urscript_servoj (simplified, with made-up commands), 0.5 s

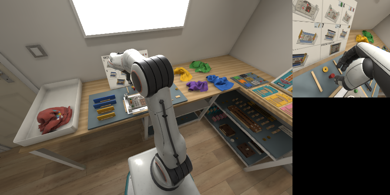R joints -11 24 90 -61 70 70, 706 0 107, -1 0 -100, 50 -87 0, 25, tips 21 43 177, 33 90 178, 9 90 178, -14 57 94, -30 55 85. Torso joints 403. Base. Camera 17 130 669, 64 -23 -74, -34 -94 0
servoj([-0.1844, 0.4218, 1.5678, -1.0565, 1.2298, 1.2297])
rq_move(208)
set_thumb([0.021, 0.043, 0.177])
set_index([0.033, 0.090, 0.178])
set_middle([0.009, 0.090, 0.178])
set_ring([-0.014, 0.057, 0.094])
set_little([-0.030, 0.055, 0.085])
set_torso([0.403])
set_base([0.000, 0.000, 0.0000])

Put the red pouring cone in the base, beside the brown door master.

servoj([-0.1854, 0.4399, 1.5874, -1.0616, 1.1940, 1.2737])
rq_move(207)
set_thumb([0.022, 0.043, 0.177])
set_ring([-0.015, 0.057, 0.094])
set_little([-0.029, 0.055, 0.085])
set_base([0.000, 0.000, 0.0002])
